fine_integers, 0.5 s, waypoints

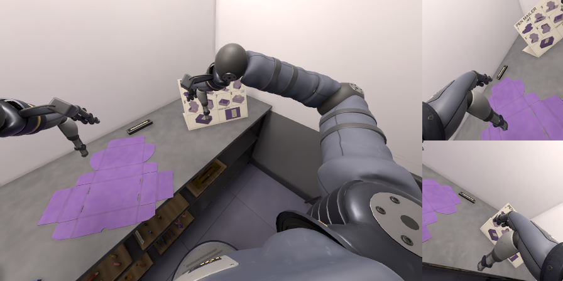R 531 -167 1126, 13 3 -99, 97 21 13, 96, tips 15 -12 123, 21 106 124, 4 106 125, -13 107 122, -28 104 102. L 529 172 1127, 13 -3 -99, -97 20 -14, 96, tips 15 12 123, 21 -106 124, 4 -106 125, -13 -107 122, -28 -104 102. Base. Head -24 48. Camera 123 -32 1420, 61 -28 -74, -41 -91 0
53116,-16747,112629,19184,23754,1615,9600,1503,-1206,12306,2110,10567,12423,396,10635,12532,-1254,10672,12162,-2816,10438,10221,52934,17233,112676,-19233,23696,-1659,9600,1512,1200,12309,2106,-10569,12422,400,-10623,12529,-1251,-10687,12155,-2812,-10441,10219,0,0,0,-4254,8341

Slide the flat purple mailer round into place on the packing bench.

53018,-16801,112606,19179,23747,1632,9600,1492,-1200,12307,2112,10562,12425,393,10631,12533,-1256,10666,12164,-2816,10434,10224,52893,17175,112666,-19226,23690,-1653,9600,1512,1199,12309,2106,-10569,12422,401,-10623,12529,-1251,-10687,12155,-2812,-10441,10219,2,0,2571,-4255,8341
